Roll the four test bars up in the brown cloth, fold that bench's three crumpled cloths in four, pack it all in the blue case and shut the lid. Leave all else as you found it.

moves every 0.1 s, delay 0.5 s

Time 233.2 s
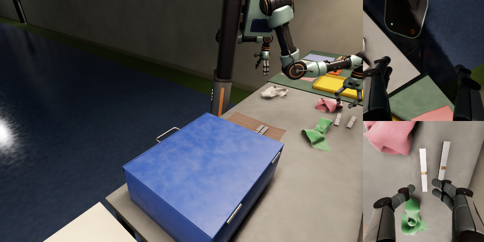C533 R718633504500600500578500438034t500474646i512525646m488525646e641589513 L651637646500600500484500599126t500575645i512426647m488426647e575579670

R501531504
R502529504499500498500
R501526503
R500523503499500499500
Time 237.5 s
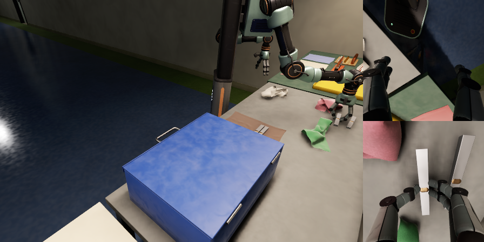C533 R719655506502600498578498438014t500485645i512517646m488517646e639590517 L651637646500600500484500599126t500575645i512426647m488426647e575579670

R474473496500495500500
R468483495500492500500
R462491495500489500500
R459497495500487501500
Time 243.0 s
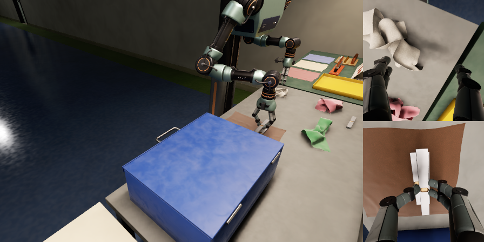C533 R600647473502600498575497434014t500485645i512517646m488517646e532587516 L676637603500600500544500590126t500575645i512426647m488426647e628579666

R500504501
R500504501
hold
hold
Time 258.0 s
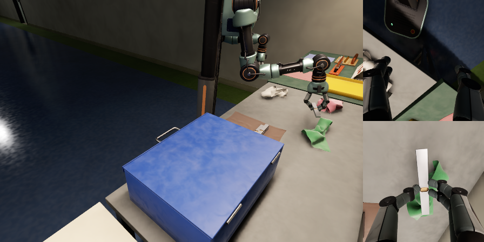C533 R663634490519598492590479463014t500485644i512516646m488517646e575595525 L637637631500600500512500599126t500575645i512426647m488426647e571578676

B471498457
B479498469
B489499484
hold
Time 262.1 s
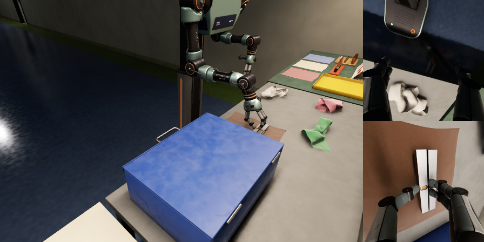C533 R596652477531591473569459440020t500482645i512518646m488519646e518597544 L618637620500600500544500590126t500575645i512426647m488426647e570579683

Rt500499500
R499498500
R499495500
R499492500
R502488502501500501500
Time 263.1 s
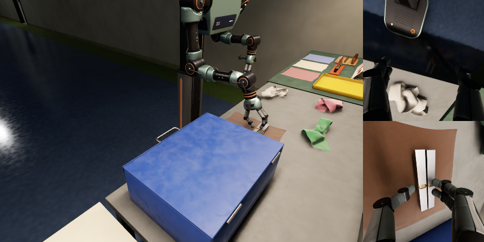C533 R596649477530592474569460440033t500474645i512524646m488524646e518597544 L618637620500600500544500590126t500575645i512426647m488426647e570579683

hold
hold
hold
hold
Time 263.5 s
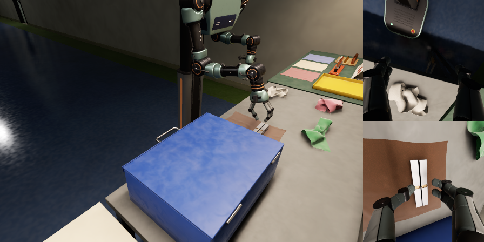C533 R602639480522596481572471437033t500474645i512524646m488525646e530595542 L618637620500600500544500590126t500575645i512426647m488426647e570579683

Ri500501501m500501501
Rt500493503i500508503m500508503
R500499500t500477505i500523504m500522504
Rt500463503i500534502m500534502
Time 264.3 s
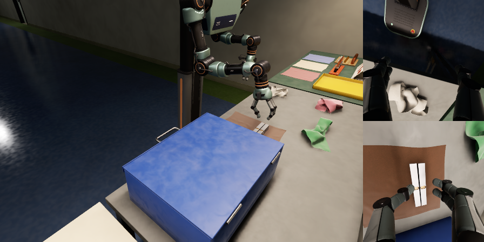C533 R603638480521596482573472437049t500467648i512533649m488532649e532594542 L618637620500600500544500590126t500575645i512426647m488426647e570579683

hold
R499499501t500503500i500497500m500497500 L501499498500499500500t500496500i500504500m500504500
R503499502502500499500t500512500i500488500m500488500 L511496487498493501500t500488500i500512500m500512500
R507499504504499499500m500488500 L523493474496486502500t500488500i500512500m500512500
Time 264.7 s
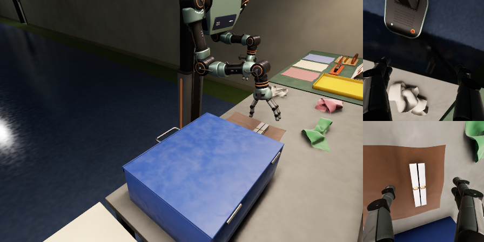C533 R603638480521596482572472437126t500427647i512572647m488572648e532594542 L618637620500600500544500590126t500575645i512426647m488426647e570579683

R511499504504499499500t500510499i500490499m500489499 L530492467496483502500t500490500i500511500m500511500
R512500504504499498500t500507499i500490499m500489499 L531492466496482502500t500493500i500511500m500511500
R510500504505499498500t500506500i500489500m500488500 L530492466496482502500t500494500i500511500m500511500
R508499504504499498500t500505500i500488500m500487500 L528492468496483502500t500494500i500511500m500511500
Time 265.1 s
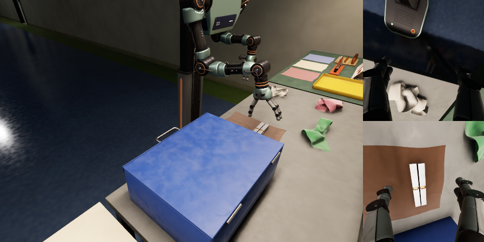C533 R603638480522596483572472437122t500430646i512569647m488569647e532594542 L620636618499600499540501592122t500570646i512431647m488431647e572580681

R509498504504499498500t500506500i500488500m500487500 L528491467495483502500t500494500i500511500m500511500
R510499505505499498500t500507500i500488500m500488500 L528492467495482502500t500493500i500511500m500511500
R510499504505499499500t500508500i500488500m500488500 L526494465496482502500t500492500i500511500m500511500
R510499504504499499500t500509500i500488500m500488500 L523496463496484503500t500491500i500512500m500512500
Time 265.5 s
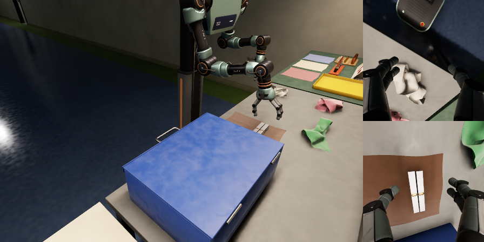C533 R608638482524597489573475436096t500442646i512555646m488554646e535593540 L633633604497600493516508598096t500559646i512446647m488446647e584590668

R510499504504499498500t500509500i500488500m500488500 L518500460496485504500t500491500i500512500m500512500
R509499504504499498500t500510500i500488500m500489500 L512503459497485505500t500491500i500512500m500512500
R509499504504499498500t500509500i500495500m500495500 L509505458497485505500t500492500i500505500m500505500
R509499505505499498500t500511500i500495500m500496500 L509505457497486505500t500489500i500506500m500506500
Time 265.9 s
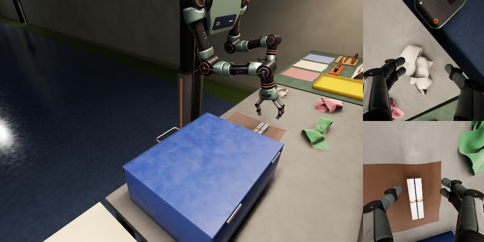C533 R613638484526597496573478436074t500449646i512541647m488539646e537592537 L645631590497599486490514599075t500551646i512458647m488458647e595595654

R510498504505499498500t500512500i500497500 L509506457497486505500t500488500
R510499504504499498500t500502500i500499500m500499500 L509505457497486505500t500491500i500501500m500501500
R510499505504499498500t500507498i500493499m500494499 L509505457497486505500t500492498i500508498m500508498
R509499505504500498500t500504500i500499500m500499500 L509505457497486505500t500496500i500501500m500501500
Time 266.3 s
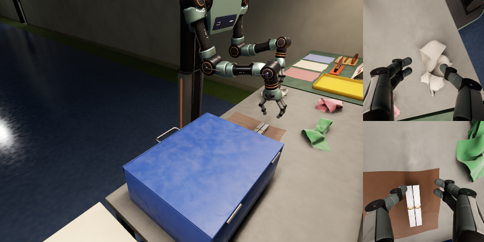C533 R617638486528596502574480435050t500460646i512528647m488527646e540591535 L651632572493598480468517593052t500540646i512471647m488471647e598597635

R510499505505500499500t500508498i500496499m500496499 L509506456496486505500t500493498i500506499m500506499
R510499504504499499500t500514497i500491498m500492498 L509506458496486505500t500499500i500498500m500498500
R510499505504499498500t500501500i500502500m500502500 L510505457497485506500i500498500m500498500
R509499505504499498500m500504501 L509504461497487505500
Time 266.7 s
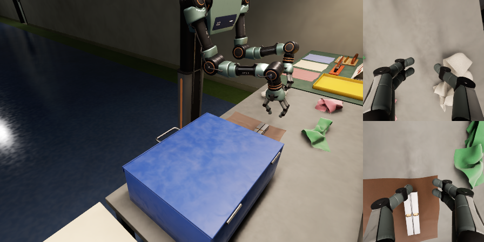C533 R622638487530595508574482435040t500468646i512525647m488525646e543590533 L655634553490596475448516584037t500529646i512474647m488474647e602595619

Rt500494502 L505502475498492503500
R501499501
hold
L498499502499500499500
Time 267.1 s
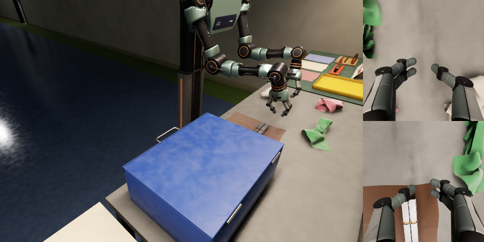C533 R626638489532594515574485435022t500480643i512519645m488519645e545588531 L659637534487594469431514570031t500525645i512476646m488476646e608590607

L499499501
hold
B501493500
B502481500
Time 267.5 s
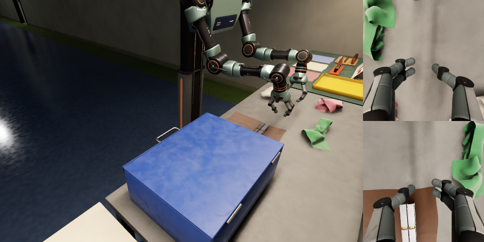C533 R628638490533593517575486435033t500474645i512525646m488524646e546587530 L661638528487593466425513565034t500526645i512475646m488475646e611587603

B502466500
B503454500
R494500496501500499500 B504445500
B505438500
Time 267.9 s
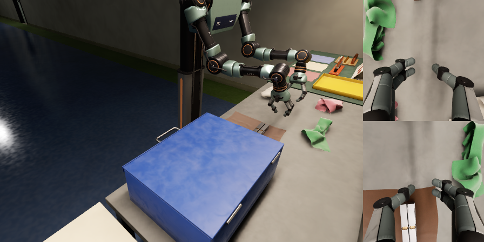C533 R628638490532593517575486435034t500474645i512525646m488525646e546587529 L661638527487593466425514565034t500526645i512475646m488475646e610587602

R500499501 B504435500
B504436500
B504443500
B504448500
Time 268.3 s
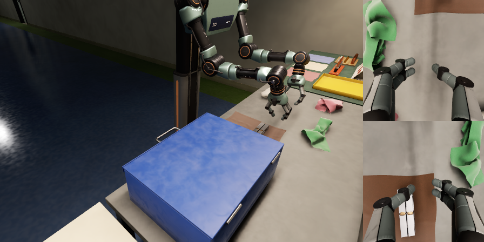C533 R617638475533593517575486435034t500474645i512525646m488525646e535587515 L650638513488593466425514565034t500526645i512475646m488475646e599587588

B503459500
B502472500
B501486500
hold
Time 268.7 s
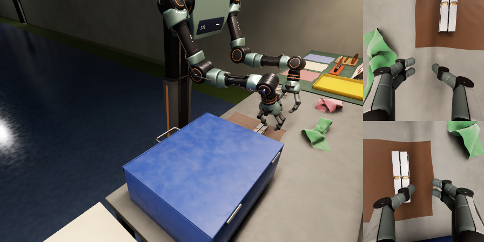C533 R601638454533593517574486435034t500474645i512525646m488525646e519587494 L634638492488593466425514565034t500526645i512475646m488475646e583587567

hold
hold
hold
hold
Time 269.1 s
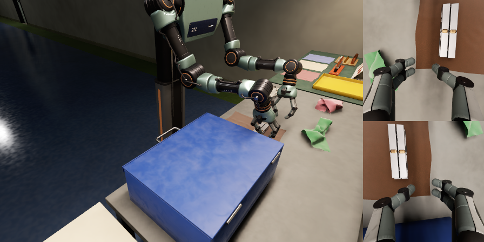C533 R593638443533593518575486435034t500474645i512525646m488525646e512587484 L625638481488593466425514565034t500526645i512475646m488475646e576587557

hold
hold
hold
hold
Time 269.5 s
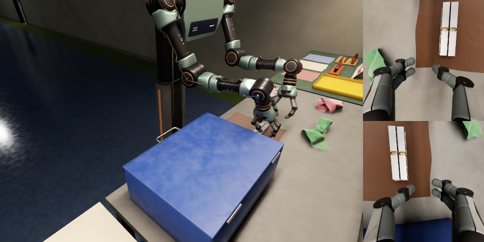C533 R594638445533593517575486435034t500474645i512525646m488525646e512587484 L627638483487593466425514565034t500526645i512475646m488475646e576587557

hold
hold
hold
hold
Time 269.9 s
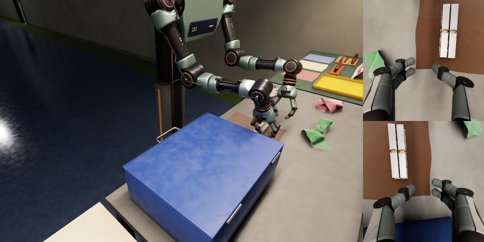C533 R593638444533593517575486435034t500474645i512525646m488525646e512587484 L626638482488593466425514565034t500526645i512475646m488475646e576587557

R499501501t500499500i500501500m500502500 L499501501t500502500i500498500m500498500
R499511500498501504500t500498500i500502500 L499511500504499499500
R499522499496501507500m500502500 L499521498507499497500
R500527499495501509500 L499527496509499496500
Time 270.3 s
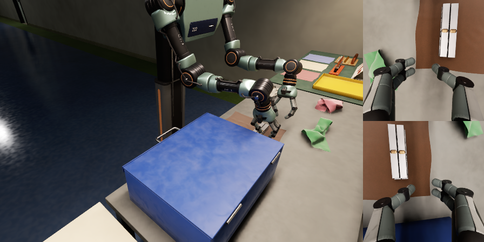C533 R593638444533593517575486435034t500474645i512525646m488525646e512587484 L626638482488593466425514565034t500526645i512475646m488475646e576587557

R499527499495502508500 L499527497509498496500
R499523500496502507500 L499524498507498497500
R499518500497501505500 L499518499505499498500
R499512500498500503500 L498512500
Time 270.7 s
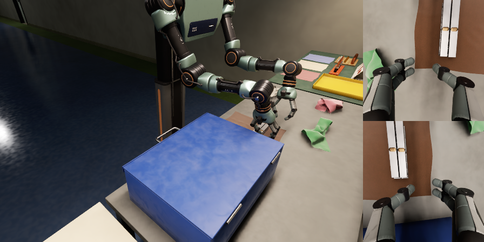C533 R593643444528595514575488435037t500473645i512526646m488526646e513586484 L626643482489595470425512565037t500527645i512473646m488473646e576586555

R499508500 L499507501501500499500
R499505501 L499505501
R499505501 L499504501
L499502501
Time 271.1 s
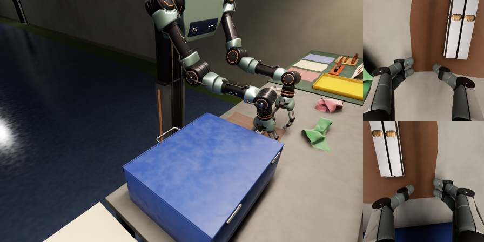C533 R593653443518598509574492434037t500472645i512527646m488527646e517584483 L626654481494598481424508565037t500528645i512473646m488473646e577583550

hold
Lt500501501
hold
Rt500499501 Lt500502501
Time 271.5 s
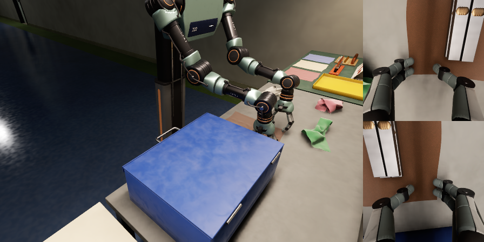C533 R593656443517598508575492434038t500472645i512527646m488527646e518583483 L626656481494598482424508565037t500528645i512473646m488473646e577583550

hold
Rt500503500i500497500m500496500 Lt500497500i500504500m500504500
R497502502t500504500i500496500m500495500 L498501502t500496500
R496502503t500505500 L497501503t500496500i500504500m500504500
R495501504t500504500i500496500m500495500 L496501504t500496500i500504500m500504500
R495501504t500504500i500496500m500495500 L496501504t500496500i500504500m500504500
R495501504t500504500i500496500m500495500 L495500504t500496500i500504500m500504500
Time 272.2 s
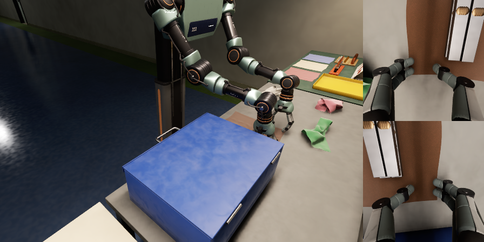C533 R593656443517598508575492434037t500472645i512527646m488527646e519583482 L626656481494598482424508565037t500527645i512473646m488473646e578583550

R495501504t500503501i500496500m500495500 L495500505t500497500i500504500m500504500
R495500504t500503501i500496500m500495500 L495500505t500497501i500504500m500504500
R495500504t500503501i500496500m500495500 L496500504t500497501i500504500m500504500
Rt500503501i500496500m500495500 Lt500497501i500504500m500504500
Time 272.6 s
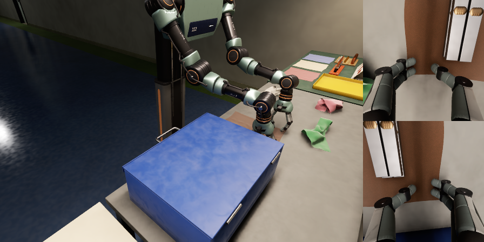C533 R592656444517598508574492434026t500478645i512522646m488521646e517584484 L625657482494598482424508565027t500522645i512478646m488478646e576584551

Rt500503500i500496500m500495500 L498500501t500497500i500504500m500504500
Rt500504500i500496500m500495500 Lt500496500i500504500m500504500
Rt500504500i500496500m500495500 Lt500496500i500504500m500504500
Rt500504500i500496500m500495500 Li500504500m500504500
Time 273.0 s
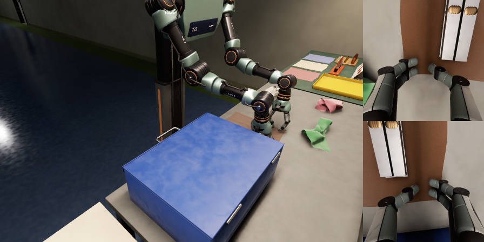C533 R590657445517598508574492434016t500484645i512518646m488515647e516586486 L624657483494598482424508565017t500516645i512483646m488483646e574585552

Rt500504500i500496500m500495500 Lt500496500i500504500m500504500
Rt500504500i500496500m500495500 Lt500496500i500504500m500504500
Rt500504500i500496500m500495500 Lt500496500i500505500m500505500
Rt500504500i500496500m500495500 Lt500496500i500505500
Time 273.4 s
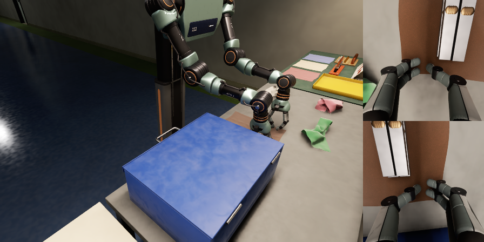C533 R590656445518598508574492434007t500488645i512513646m488510647e515586486 L623657483494598482424508565008t500512645i512487646m488487646e573585552

Rt500504500i500496500m500495500 Lt500496500i500505500m500505500
Rt500504500i500496500 Lt500496500i500505500m500505500
Rt500504500i500495500 Lt500496500i500505500m500505500
R498500502i500495500 L499499501m500505500
